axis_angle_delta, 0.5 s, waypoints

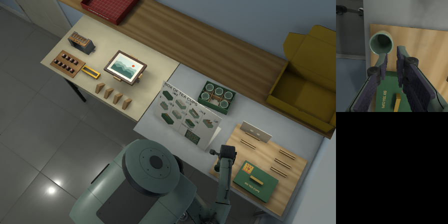R 457 -179 135, 0 0 -100, 98 21 0, 16. Base. Camera 57 -260 1763, 25 30 -92, 65 -76 -7

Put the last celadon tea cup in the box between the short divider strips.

position: 0.0 0.0 0.0
base: -0.1 0.9 0.0
